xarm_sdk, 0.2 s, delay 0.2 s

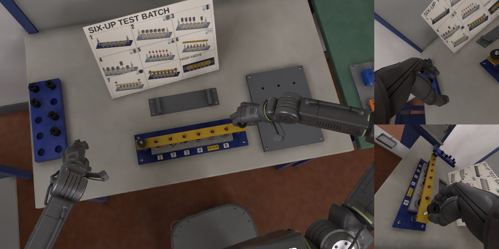R 455 -163 130, 0 0 -100, 46 89 0, 22, tips 12 22 104, 20 55 105, 5 56 105, -9 36 47, -18 35 43. L 484 330 186, 0 0 -100, -100 0 0, 52, tips 12 -7 104, 20 -71 105, 5 -72 105, -9 -34 55, -18 -33 50. Base. Camera 246 88 1170, 24 -7 -97, -30 -95 0
right.set_servo_cartesian([455.3, -163.3, 129.9, 180.0, 0.1, 152.8])
right.set_gripper_position(227)
right.move_thumb(12.1, 21.5, 104.1)
right.move_index(19.7, 55.2, 105.4)
right.move_middle(5.3, 56.2, 105.4)
right.move_ring(-8.8, 36.1, 46.8)
right.move_little(-18.2, 34.8, 42.9)
left.set_servo_cartesian([483.8, 330.4, 185.5, -179.9, 0.2, -90.2])
left.set_gripper_position(548)
left.move_thumb(12.4, -6.9, 104.3)
left.move_index(19.7, -71.3, 105.4)
left.move_middle(5.2, -71.6, 105.2)
left.move_ring(-8.6, -34.2, 55.0)
left.move_little(-18.1, -33.0, 50.0)
base.move(0.0, 0.0, 0.0)

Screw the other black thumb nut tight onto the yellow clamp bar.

right.set_servo_cartesian([455.3, -163.3, 130.0, 180.0, 0.1, 152.8])
right.set_gripper_position(73)
right.move_thumb(13.1, 34.5, 101.2)
right.move_index(18.7, 48.1, 103.4)
right.move_middle(5.4, 49.2, 103.4)
right.move_ring(-9.0, 36.3, 46.5)
right.move_little(-17.8, 34.7, 43.0)
left.set_servo_cartesian([483.8, 330.4, 185.6, -179.9, 0.1, -90.2])
left.set_gripper_position(552)
left.move_thumb(12.5, -6.8, 104.3)
left.move_index(19.7, -71.3, 105.3)
left.move_middle(5.2, -71.7, 105.3)
left.move_ring(-8.6, -34.2, 54.6)
left.move_little(-17.9, -33.1, 50.0)
base.move(0.0, 0.1, 0.0)
